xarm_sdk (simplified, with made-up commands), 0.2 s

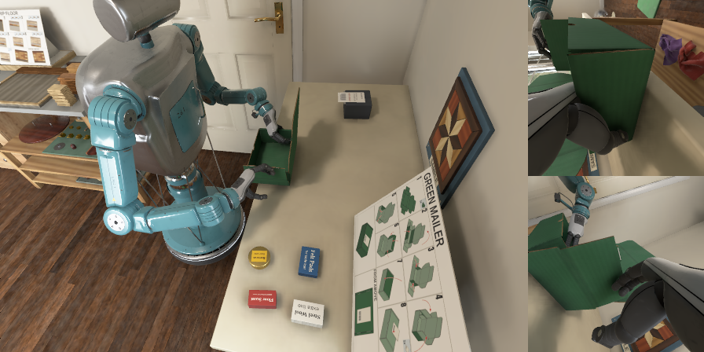R 470 -180 843, 61 44 -65, 12 77 63, 65, tips 15 7 124, 21 86 126, 4 87 126. L 485 139 765, 74 8 -67, -11 99 0, 4, tips 14 -38 123, 22 -56 124, 4 -58 124. Base. Camera 665 -751 1561, -22 63 -74, 97 23 -10
right.set_servo_cartesian([470.3, -179.6, 843.5, 136.0, 24.8, 149.4])
right.set_gripper_position(571)
right.move_thumb(15.1, 6.8, 124.3)
right.move_index(21.3, 85.8, 125.6)
right.move_middle(3.9, 86.7, 125.6)
left.set_servo_cartesian([484.5, 139.2, 765.5, -179.6, 48.2, -173.4])
left.set_gripper_position(34)
left.move_thumb(14.1, -37.9, 123.0)
left.move_index(22.3, -55.9, 124.2)
left.move_middle(3.9, -57.5, 123.9)
base.move(0.0, 0.0, 0.0)

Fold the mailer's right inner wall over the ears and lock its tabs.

right.set_servo_cartesian([482.1, -147.4, 852.9, 136.4, 30.0, 152.1])
right.set_gripper_position(576)
right.move_thumb(15.0, 7.5, 124.3)
right.move_index(21.3, 87.8, 124.6)
right.move_middle(4.6, 86.6, 125.6)
left.set_servo_cartesian([485.3, 139.9, 757.1, -180.2, 49.0, -174.0])
left.set_gripper_position(4)
left.move_thumb(17.6, -61.1, 113.0)
left.move_index(20.1, -42.3, 118.1)
left.move_middle(4.3, -52.0, 121.5)
base.move(0.0, 0.1, 0.0)
